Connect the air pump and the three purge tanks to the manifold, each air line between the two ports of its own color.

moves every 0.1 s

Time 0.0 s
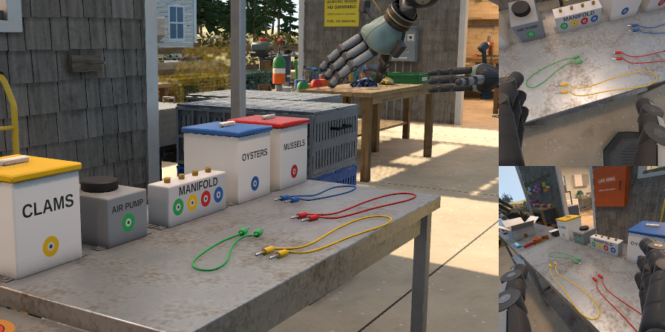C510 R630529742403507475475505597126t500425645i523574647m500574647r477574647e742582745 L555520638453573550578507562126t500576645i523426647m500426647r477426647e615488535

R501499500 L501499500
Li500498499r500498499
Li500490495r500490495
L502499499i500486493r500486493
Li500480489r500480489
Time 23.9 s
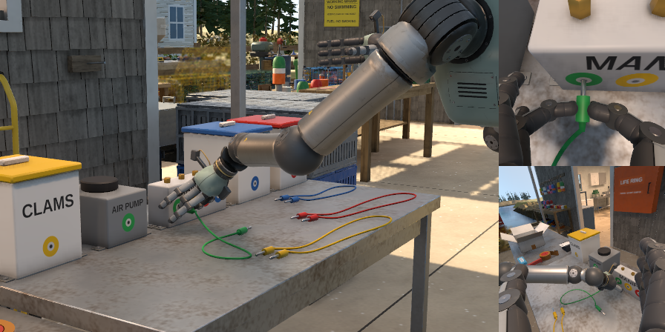C510 R553510708407507464464505593126t500425645i523574647m500574647r477574647e664563725 L460611707437573528553513584010t500515630i523427647m500488631r477427647e525556605

L507504494t500496497i500497499m500507497r500497499
L509504493i500495498m500506497r500495498
L509504493t500497498i500493497m500505497r500493497
L509503494i500491496r500491496
L509503494t500498499i500491495m500504498r500491495
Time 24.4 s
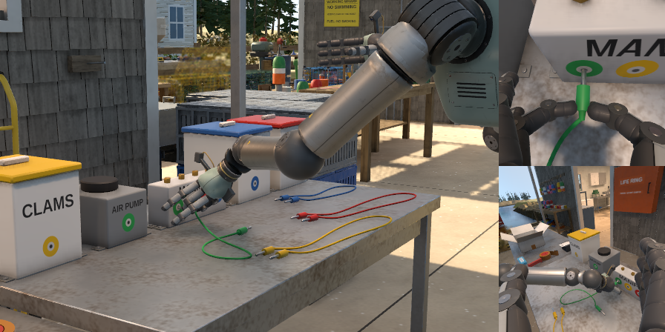C510 R553510708407507464464505593126t500425645i523574647m500574647r477574647e664563725 L462612705437573528553513584010t500515629i523420644m500488631r477420644e526557603

L508503494i500492495r500492495
L505502495i500493495r500493495
Li500494496r500494496
Li500495497r500495497
Li500496498r500496498
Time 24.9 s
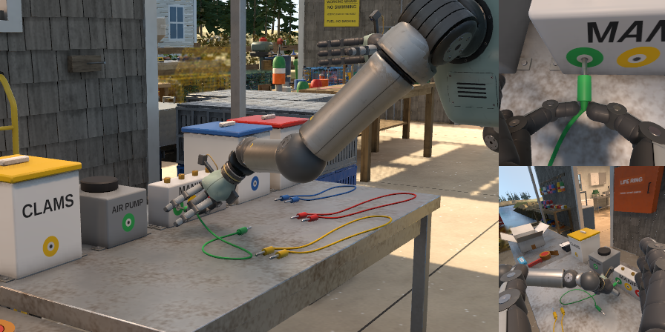C510 R553510708407507464464505593126t500425645i523574647m500574647r477574647e664563725 L465613703437573528553514584007t500514628i523410638m500490631r477410638e526558601

L501498499500499500500t500498499i500496498m500503498r500496498
L500497499500497500500t500495498i500499500m500508496r500499500
L499496500500496500500i500502501m500508495r500502501
L499495499500495500500t500495498m500509495
L499495499500495500500t500494498m500509495
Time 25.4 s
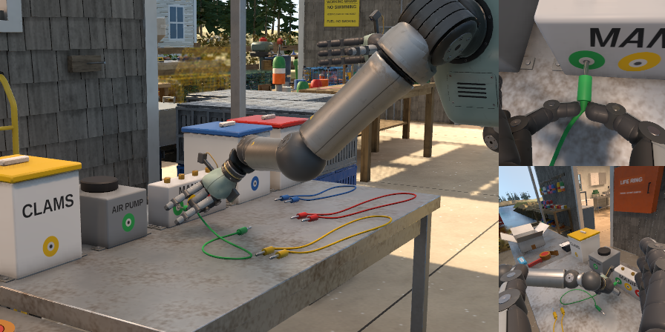C510 R553510708407507464464505593126t500425645i523574647m500574647r477574647e664563725 L464612703436573524549514586004t500513628i523409638m500491630r477409638e527558602

L497496500t500494497i500503502m500510494r500503502
L495497501t500493497m500511494
L493498502501499500500m500512493
L491497503t500493497i500501500r500501500
L489497503t500492497i500499499m500513492r500499499
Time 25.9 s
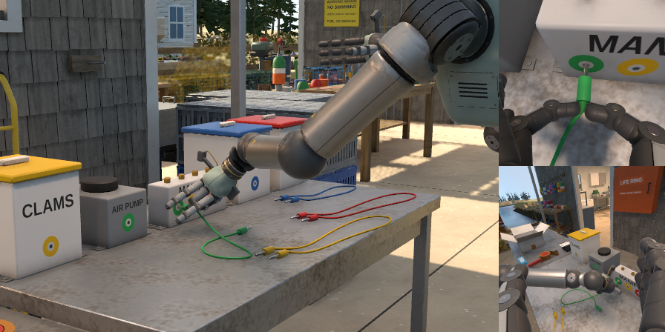C510 R554510708407507464464505593126t500425645i523574647m500574647r477574647e664563725 L464611704436573523547514587004t500512627i523412640m500491630r477412640e527557605

L488497503t500492497m500514492
Lt500492496m500515491
L488497502t500491496m500516491
Lm500516490
Lt500490496m500517490
hold
L489497501t500489495i500501501m500518489r500501501
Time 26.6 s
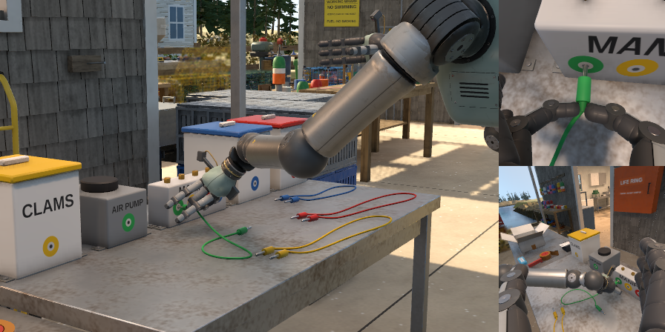C510 R554510708407507464464505593126t500425645i523574647m500574647r477574647e664563725 L464611704436573523547514587004t500512626i523411639m500491629r477411639e527557605

L489498500
L489499500i500502501m500520488r500502501
L489499500
L493500500t500487494i500502501m500521486r500502501
L493498499t500487493m500521485
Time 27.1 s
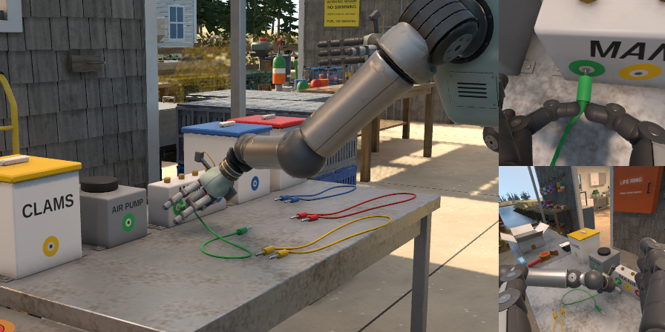C510 R553510708407507464464505593126t500425645i523574647m500574647r477574647e664563725 L462612705436573523547514587003t500512627i523413640m500491630r477413640e527557605

L491499499i500501501m500522484r500501501
L490499500t500486492i500501501m500523483r500501501
L490499501i500502501r500502501
L489498502t500485492i500502501m500524482r500502501
Li500502501m500525482r500502501
